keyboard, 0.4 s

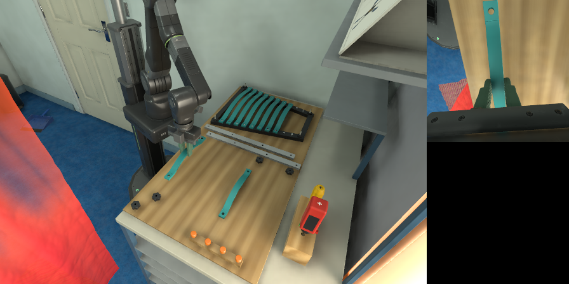R -97 643 661, 0 100 0, 88 0 -48, 21. Base. Camera 745, 1 67 74, 100 -1 0

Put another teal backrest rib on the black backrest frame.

> d80 r7 w50 x21
